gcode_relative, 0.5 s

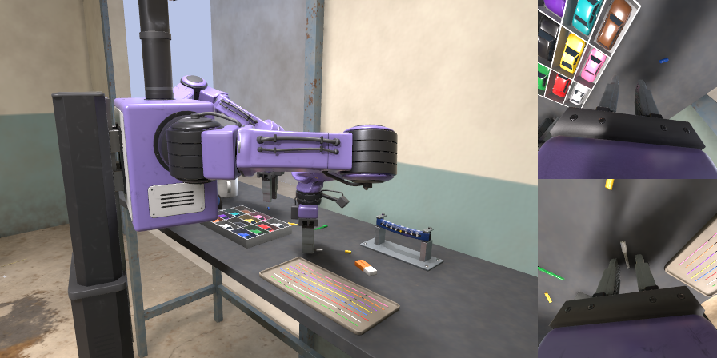R 401 -69 15, 0 0 -100, -53 -85 0, 30. L 420 220 72, 0 0 -100, 77 64 0, 30. Base. Camera -86 -891 434, 40 88 -24, 91 -41 0

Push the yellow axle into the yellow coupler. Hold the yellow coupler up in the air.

T1 G91 G1 X18.9 Y-11.1 Z34.8 A0.2 B0.0 C-9.3 S29.9
T2 G91 G1 X18.4 Y-46.6 Z-2.5
